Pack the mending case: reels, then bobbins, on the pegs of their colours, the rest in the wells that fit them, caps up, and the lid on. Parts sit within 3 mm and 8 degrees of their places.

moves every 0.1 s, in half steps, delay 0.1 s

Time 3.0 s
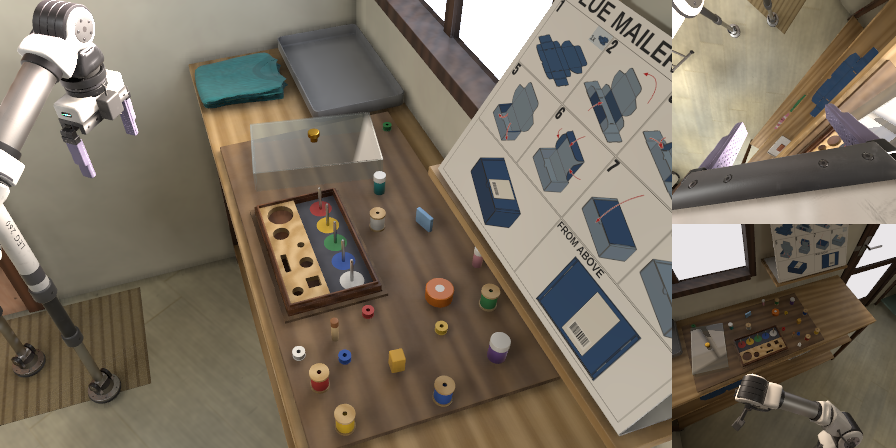C545 R402663455500600500537500593110e368648383

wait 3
Re501496496
R500502500
R500502500e501490493
Re502486491
Re500484490
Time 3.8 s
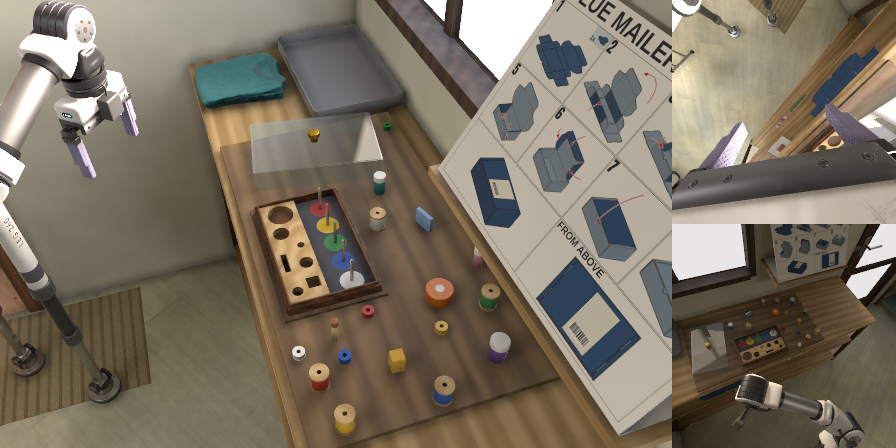C545 R402663455500600500537500593110e369647382

Re500486490
Re501484488
Re501480488
Re501480488
Re501480488
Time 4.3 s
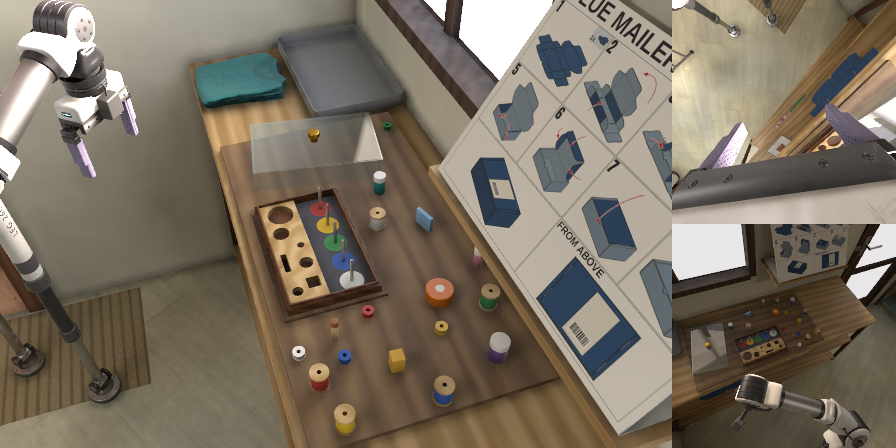C545 R402663455500600500537500593110e369642380

R502502501e503478490
Re503478490
Re503478490
Re503478490
Re503476490
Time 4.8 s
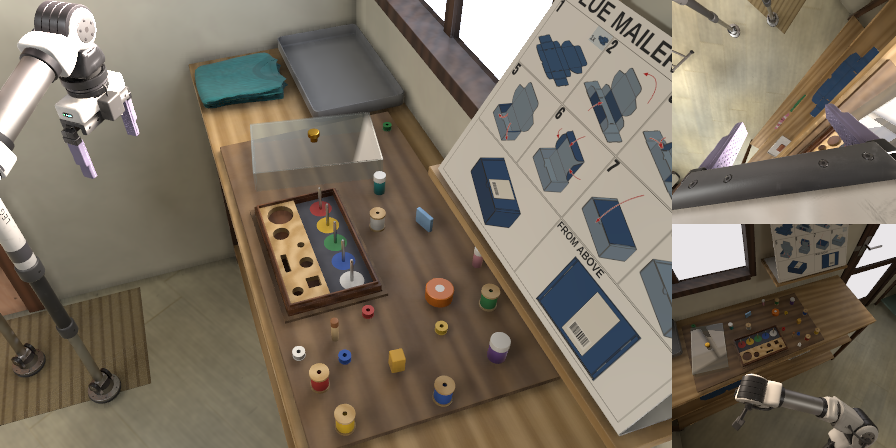C545 R402663455500600500537500593110e370636377

Re503476490
R501500498e503476490
Re502474491
Re502474491
Re503474492
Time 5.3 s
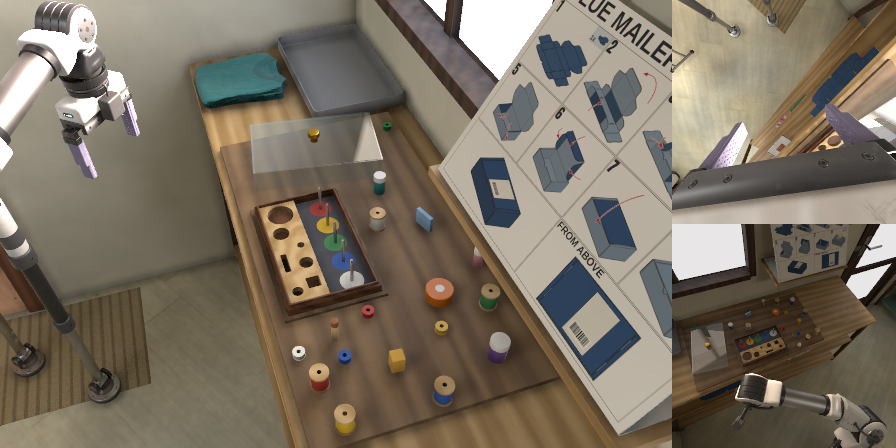C545 R402664455500600500536500593110e370630374

Re503474492
R502498501e503474492
Re505474494
Re503474492
Re502474494
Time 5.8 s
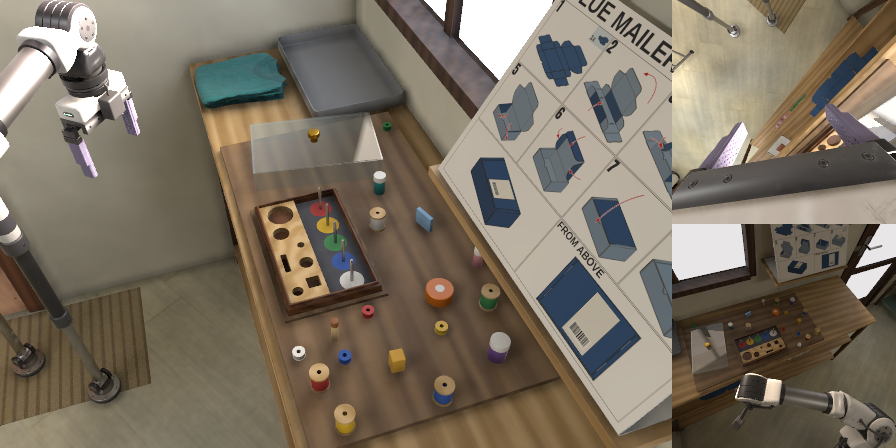C545 R402663455500600500536500593110e371622372

R500500500500502500500e501478496
Re502484497
R500498500e502488497
Re502488497
hold
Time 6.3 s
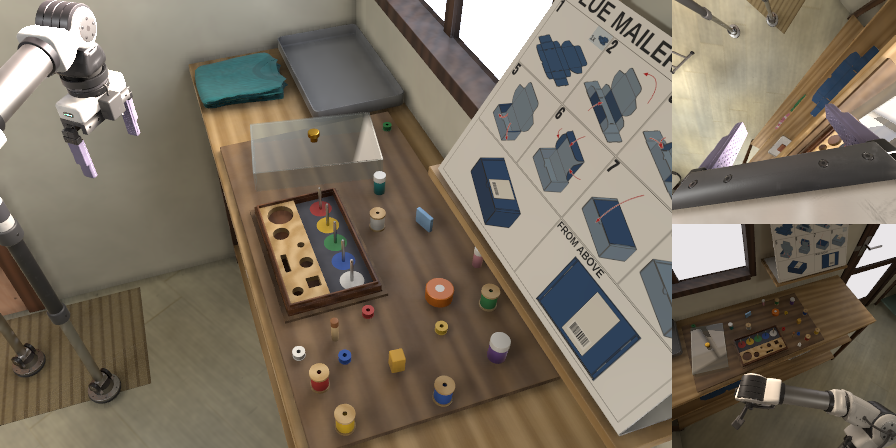C545 R402663455500600500537500593110e372617371

Re501492498
hold
hold
hold
hold
hold
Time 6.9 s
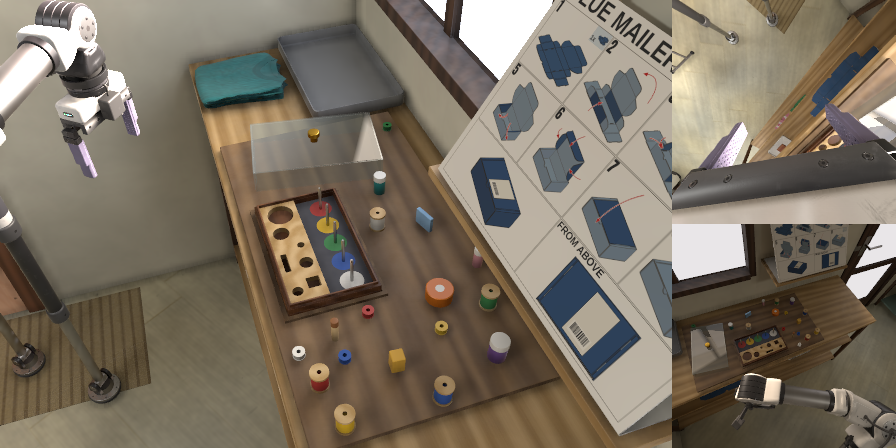C545 R402663455500600500537500593110e372616370

B504497503
B511492508
B520486514
B529480520
B537475526
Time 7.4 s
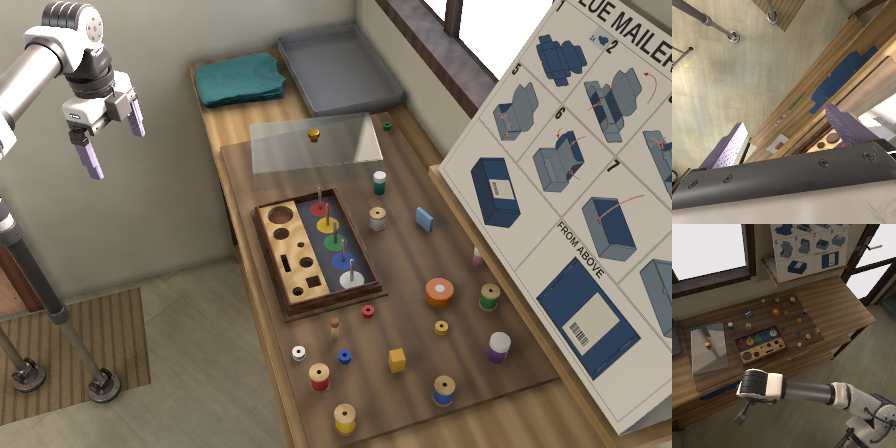C545 R406663453500600500534500594110e377616368

B544471530
B549467533
B553465536
B555463538
B556463539
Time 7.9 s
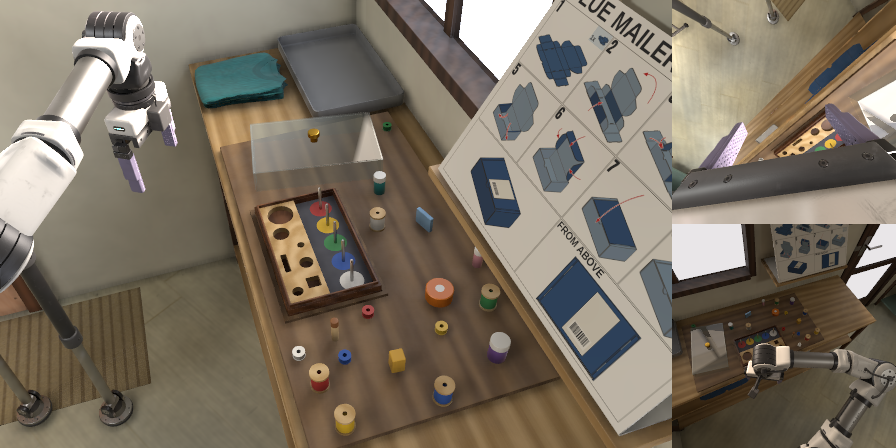C545 R424663445500600500523500597110e404616358

B556463539
B554465538
B551467535
B546470532
B540473528
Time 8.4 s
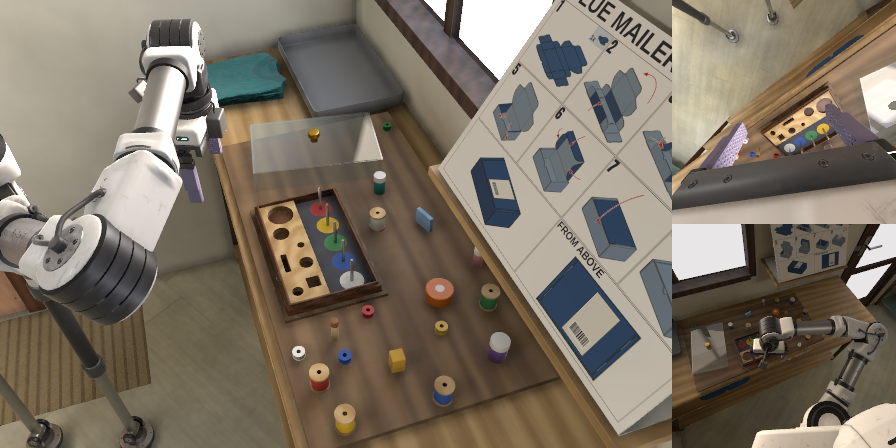C545 R446663439500600500509500600110e439616350

B532478523
B524483517
B516489511
B507495505
hold
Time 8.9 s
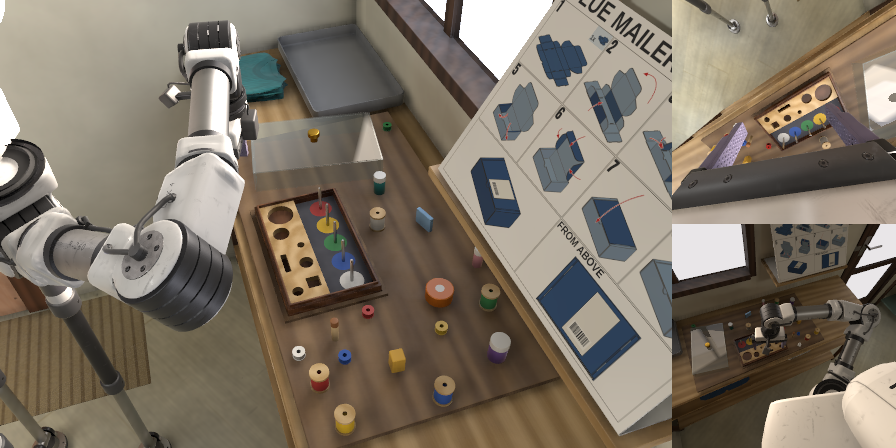C545 R457663437500600500502500600110e459616348

hold
hold
hold
hold
hold
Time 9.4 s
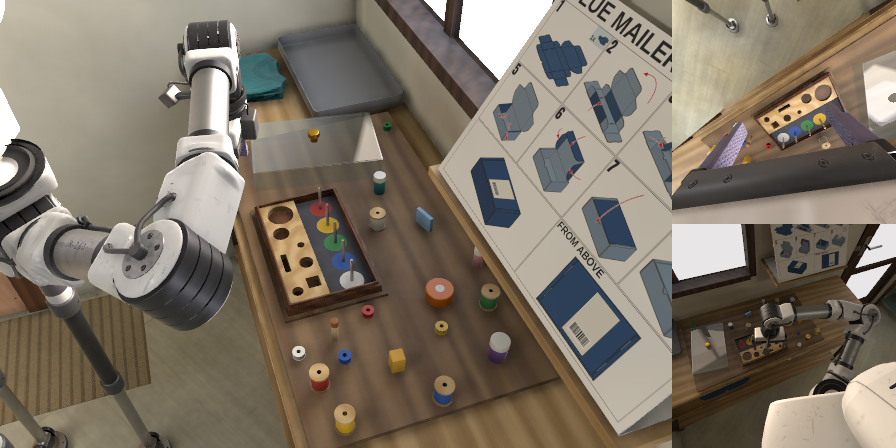C545 R457663437500600500502500600110e459616348

R508508483500500500460
R518518464500500500460
R531528441500500500460
R539534424
R545540416500502500460
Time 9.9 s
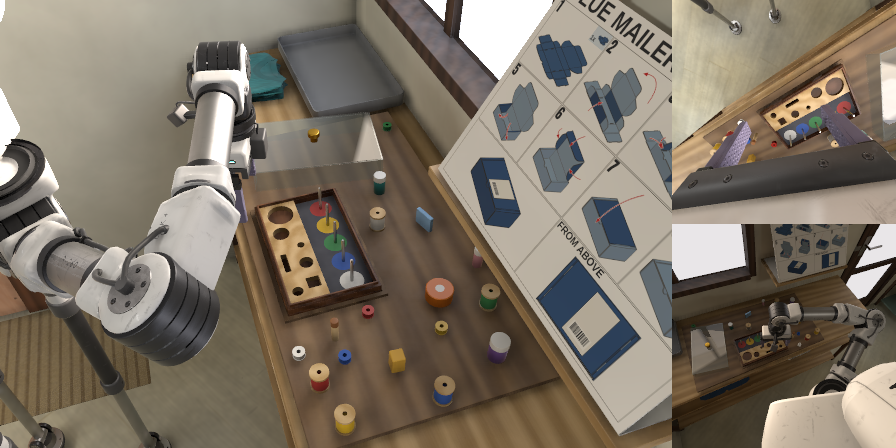C545 R462668428500600500502500600092e456620341

R546542412500502500462
R546540412
R545540413498500499500e444538448
R545540413
R546540412
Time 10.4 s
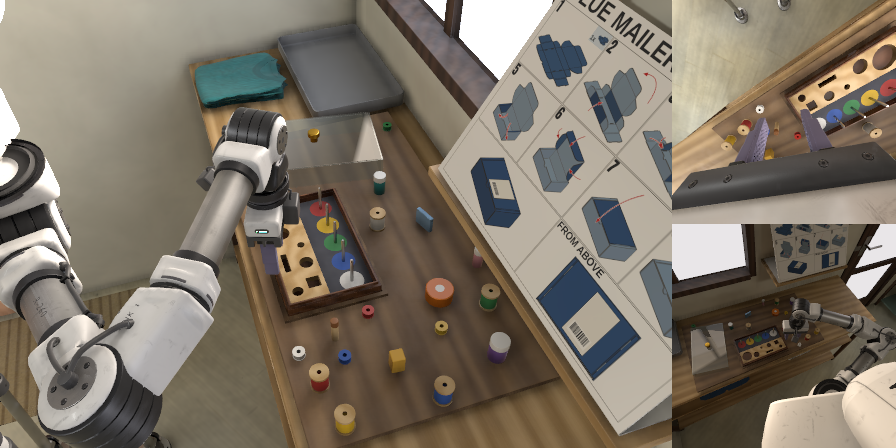C545 R474679405499600500502500600046e442634323

R546542412
R545542413
R545540413
R545540413
R545540413
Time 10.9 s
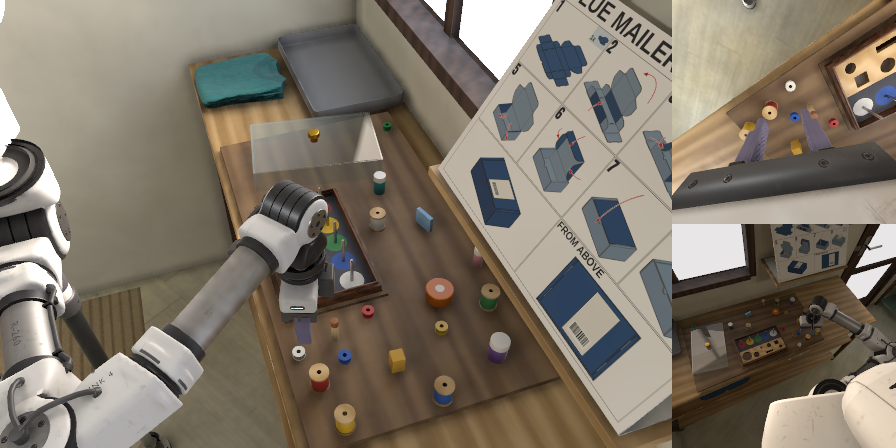C545 R486690381499600500502500600046e428644314

R544540415500502497500
R542538421
R538534428
R529524447
R519516466500500500500
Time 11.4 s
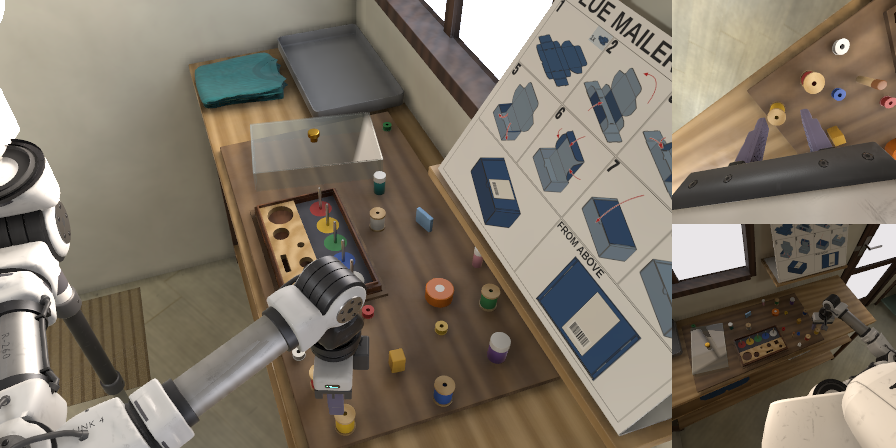C545 R497700360500600500503500600046e421650311

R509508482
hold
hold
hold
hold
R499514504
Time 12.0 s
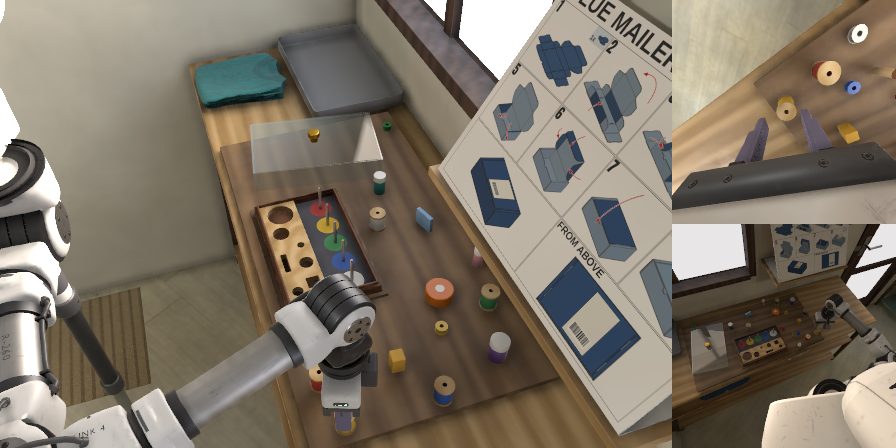C545 R499702357500600500503500600046e421651311

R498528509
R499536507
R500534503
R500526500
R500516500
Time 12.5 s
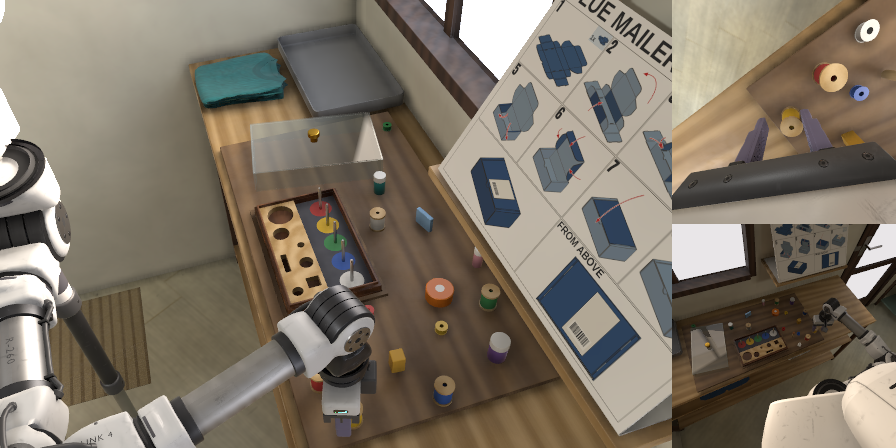C545 R499709358500600500503500600046e421654312

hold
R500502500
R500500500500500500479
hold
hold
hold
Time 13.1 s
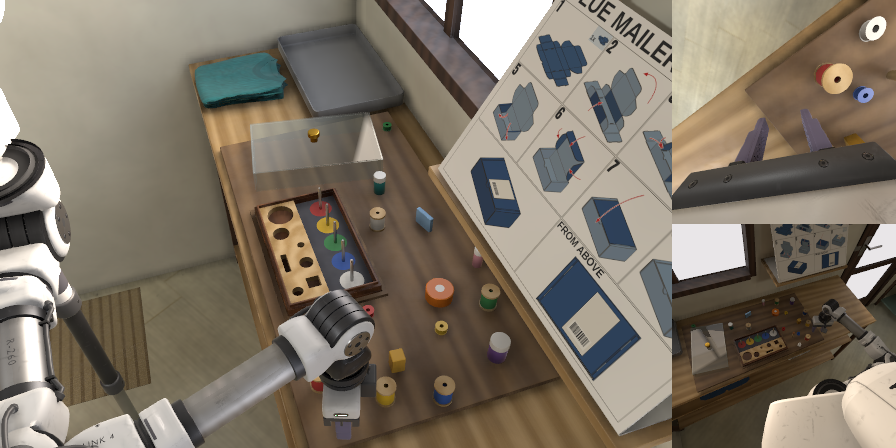C545 R499710358500600500503500600039e421655312

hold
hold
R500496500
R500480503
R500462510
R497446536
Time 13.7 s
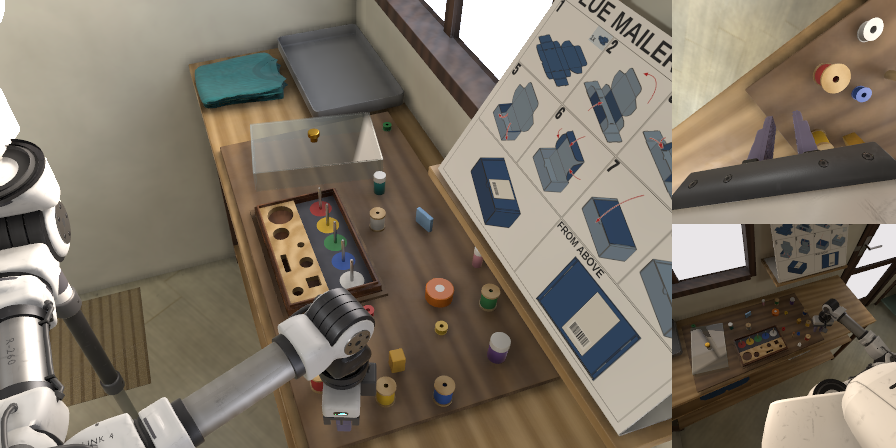C545 R499709359500600500503500600025e421654312

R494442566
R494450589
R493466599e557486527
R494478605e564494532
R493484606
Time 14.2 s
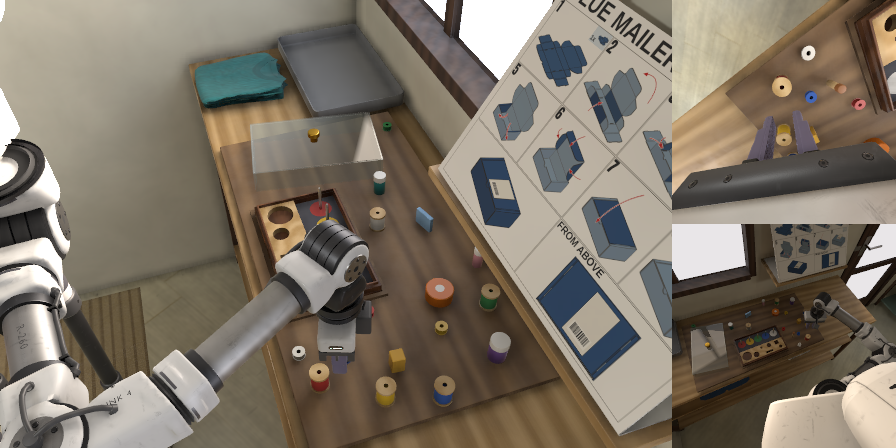C545 R497696376500600500503500600025e431647316

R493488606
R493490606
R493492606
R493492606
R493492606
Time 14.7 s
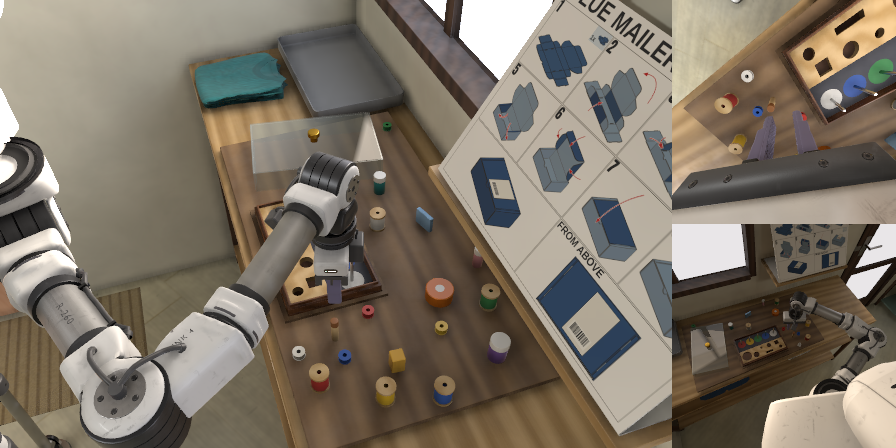C545 R495692405500600500503500600025e449644328

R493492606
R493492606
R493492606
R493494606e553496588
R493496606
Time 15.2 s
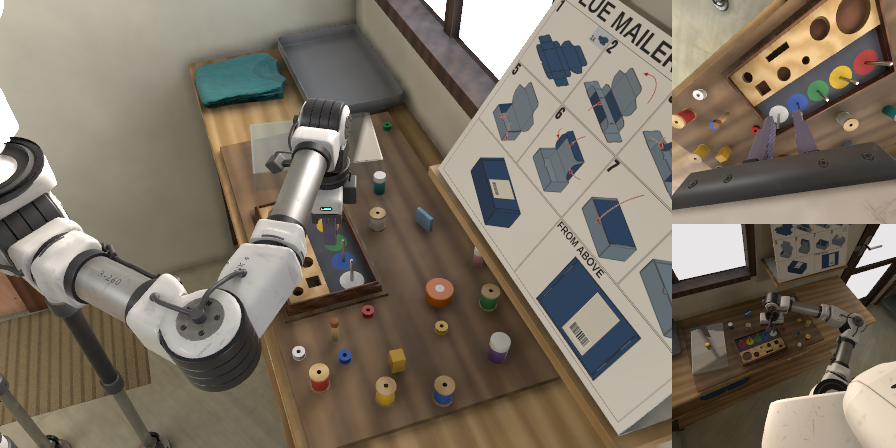C545 R493690434500600500503500600025e466640348

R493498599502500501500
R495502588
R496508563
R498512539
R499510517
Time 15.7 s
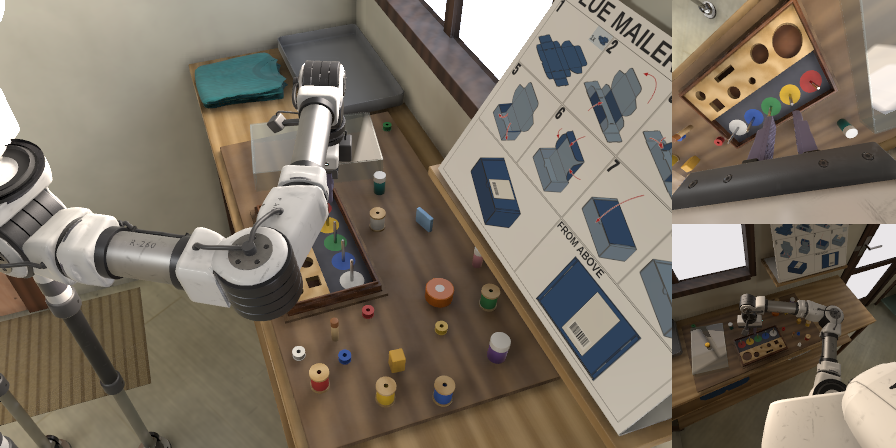C545 R492691458500600500503500600025e476640369

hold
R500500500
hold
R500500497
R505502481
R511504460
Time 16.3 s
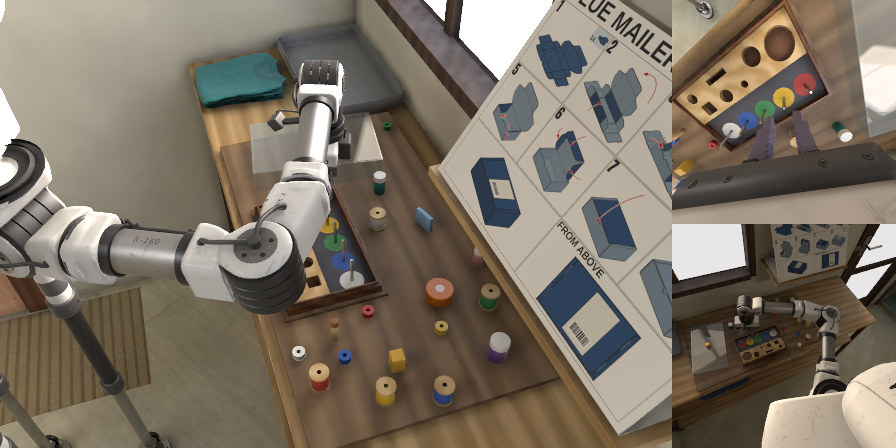C545 R491692460500600500503500600025e476640371

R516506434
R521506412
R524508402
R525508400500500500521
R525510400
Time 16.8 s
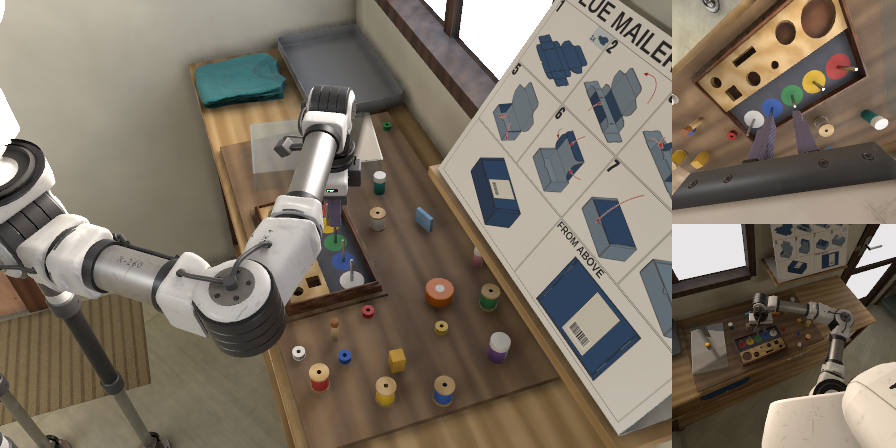C545 R496693441500600501503499600025e470642354

R523510399
R523508399e452516435
R525508400
R525508400
R523510399
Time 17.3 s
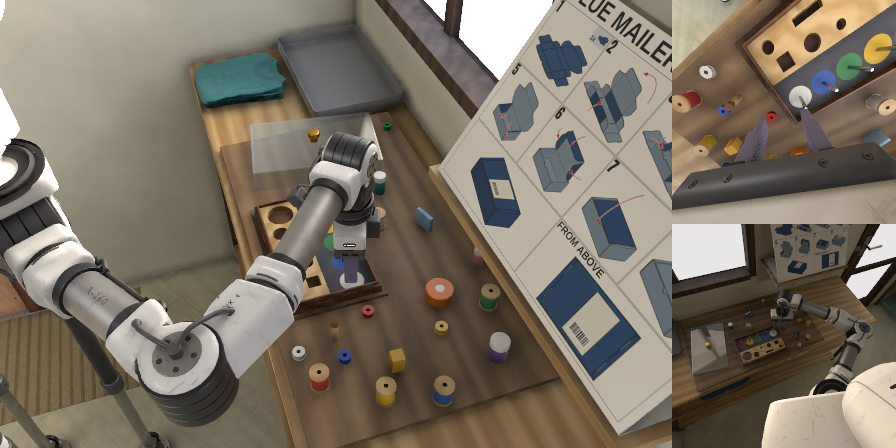C545 R503696415500600501503499600046e457645336

R523510399498500499500
R525510400
R525510400
R524512402
R520516409
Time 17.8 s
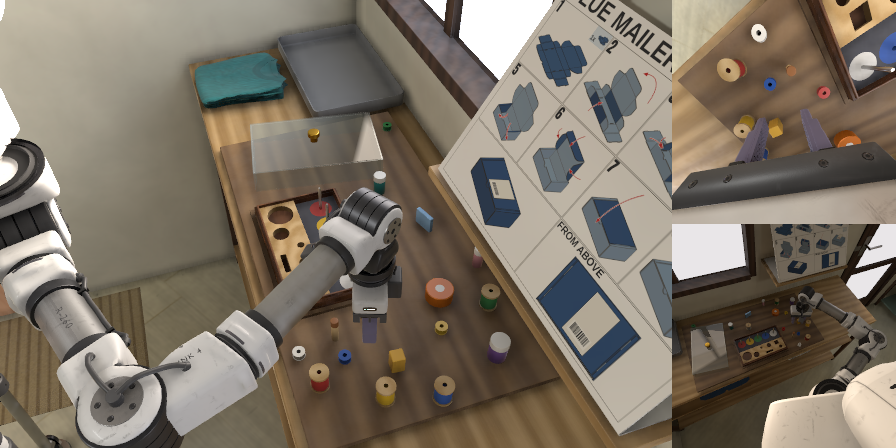C545 R510698387500600500503500600046e444647324

R519518421
R514520443
R509518466
R502510484
R501504496
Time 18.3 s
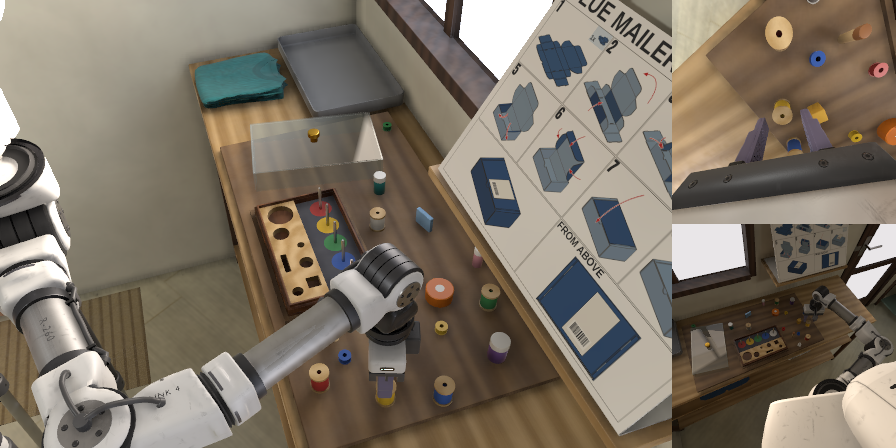C545 R514703369500600500503500600046e438649320

R500500500
hold
hold
R500500500
R502510501
R502528504
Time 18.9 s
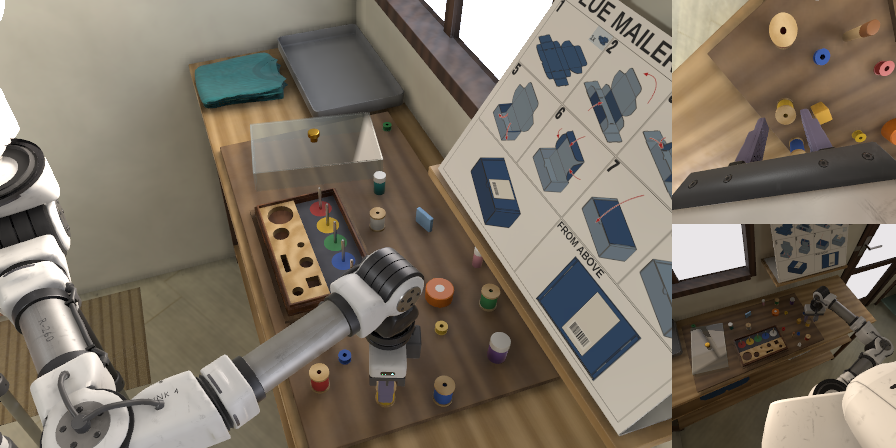C545 R514704369500600500503500600046e438649319

R502536504
R502530501
R500518500
R500508500
hold
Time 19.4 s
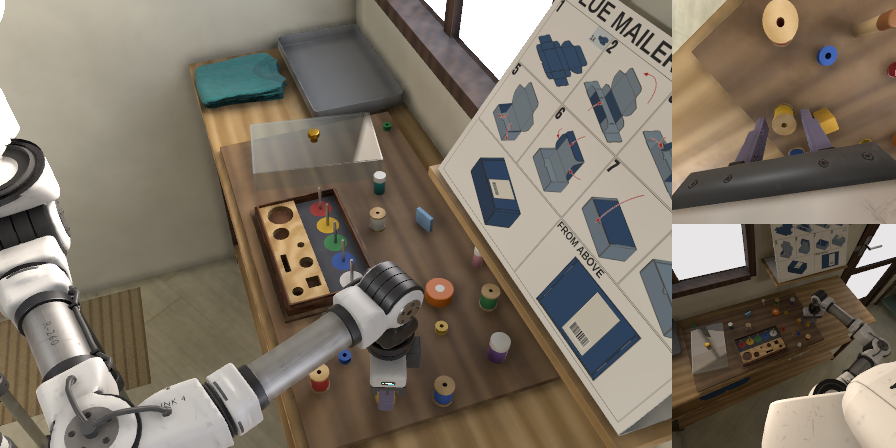C545 R514711369500600500503500600046e438652320

hold
R500500500500500500479
hold
hold
hold
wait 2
